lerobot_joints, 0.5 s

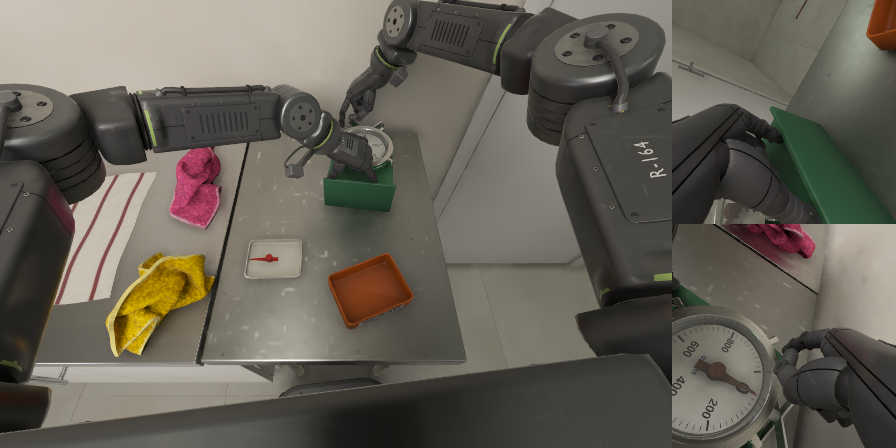R joints 97 19 -117 48 130 -60 -48, 652 -134 123, -9 -21 -97, 39 89 -23, 0, tips 28 66 79, 24 92 102, 4 34 54, -8 32 49, -19 31 46. L joints 90 15 -106 82 110 -37 -53, 525 -89 90, 27 -7 -96, 24 97 0, 54, tips 16 6 105, 15 -84 106, 5 -36 63, -8 -34 56, -18 -33 50. Torso joints 761. Base. Head -6 57. Camera 123 -8 548, 54 -6 -84, -11 -99 0
{"right_j1.pos": 97.0, "right_j2.pos": 18.9, "right_j3.pos": -116.7, "right_j4.pos": 48.1, "right_j5.pos": 129.7, "right_j6.pos": -59.6, "right_j7.pos": -47.8, "right_grip.pos": 0, "right_thumb_x.pos": 27.8, "right_thumb_y.pos": 65.7, "right_thumb_z.pos": 79.0, "right_index_x.pos": 24.2, "right_index_y.pos": 92.4, "right_index_z.pos": 101.8, "right_middle_x.pos": 4.4, "right_middle_y.pos": 33.8, "right_middle_z.pos": 53.9, "right_ring_x.pos": -8.4, "right_ring_y.pos": 31.6, "right_ring_z.pos": 49.5, "right_little_x.pos": -18.7, "right_little_y.pos": 31.3, "right_little_z.pos": 46.1, "left_j1.pos": 89.8, "left_j2.pos": 14.9, "left_j3.pos": -105.8, "left_j4.pos": 82.3, "left_j5.pos": 109.8, "left_j6.pos": -36.6, "left_j7.pos": -53.1, "left_grip.pos": 67, "left_thumb_x.pos": 15.5, "left_thumb_y.pos": 6.4, "left_thumb_z.pos": 104.6, "left_index_x.pos": 15.0, "left_index_y.pos": -84.3, "left_index_z.pos": 105.6, "left_middle_x.pos": 4.7, "left_middle_y.pos": -36.1, "left_middle_z.pos": 63.1, "left_ring_x.pos": -8.4, "left_ring_y.pos": -33.8, "left_ring_z.pos": 55.7, "left_little_x.pos": -18.1, "left_little_y.pos": -32.6, "left_little_z.pos": 50.5, "t1.pos": 761.0, "forward.pos": 0.0, "left.pos": 0.0, "turn_left.pos": 0.0, "pan.pos": -6.4, "tilt.pos": 57.2}

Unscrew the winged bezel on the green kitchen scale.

{"right_j1.pos": 105.8, "right_j2.pos": 34.4, "right_j3.pos": -120.0, "right_j4.pos": 80.3, "right_j5.pos": 125.8, "right_j6.pos": -39.7, "right_j7.pos": -31.7, "right_grip.pos": 0, "right_thumb_x.pos": 27.5, "right_thumb_y.pos": 65.1, "right_thumb_z.pos": 79.4, "right_index_x.pos": 24.5, "right_index_y.pos": 92.9, "right_index_z.pos": 101.5, "right_middle_x.pos": 4.4, "right_middle_y.pos": 33.6, "right_middle_z.pos": 54.3, "right_ring_x.pos": -8.5, "right_ring_y.pos": 31.0, "right_ring_z.pos": 49.5, "right_little_x.pos": -18.5, "right_little_y.pos": 31.4, "right_little_z.pos": 46.0, "left_j1.pos": 95.1, "left_j2.pos": 24.0, "left_j3.pos": -104.9, "left_j4.pos": 88.6, "left_j5.pos": 113.5, "left_j6.pos": -40.9, "left_j7.pos": -50.3, "left_grip.pos": 67, "left_thumb_x.pos": 14.5, "left_thumb_y.pos": 8.0, "left_thumb_z.pos": 104.0, "left_index_x.pos": 13.2, "left_index_y.pos": -88.0, "left_index_z.pos": 103.9, "left_middle_x.pos": 4.8, "left_middle_y.pos": -36.1, "left_middle_z.pos": 63.0, "left_ring_x.pos": -8.5, "left_ring_y.pos": -34.1, "left_ring_z.pos": 55.5, "left_little_x.pos": -17.9, "left_little_y.pos": -32.5, "left_little_z.pos": 50.4, "t1.pos": 760.2, "forward.pos": -0.1, "left.pos": -0.1, "turn_left.pos": 0.0, "pan.pos": -6.4, "tilt.pos": 57.1}
